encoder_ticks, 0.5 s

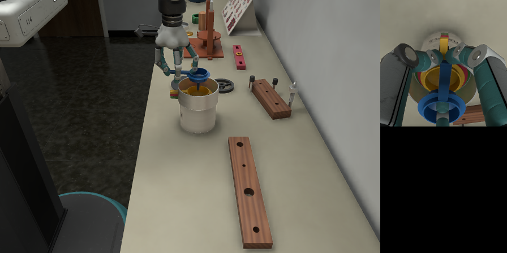R joints -20 40 118 1 24 -16, 466 153 956, -4 -1 -100, 82 57 -4, 72, tips 0 -15 146, 16 -5 147, 32 45 146, -38 49 147, -53 -17 146. Torso joints 860. Base. Camera 526 -740 1413, 0 80 -61, 100 0 0
1817,2508,3393,2062,2316,1869,72,0,-15,146,16,-5,147,32,45,146,-38,49,147,-53,-17,146,860,0,0,2048

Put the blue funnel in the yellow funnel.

1828,2606,3363,2118,2239,1800,58,0,-12,145,5,0,141,32,45,146,-26,35,146,-53,-17,147,860,0,0,2048
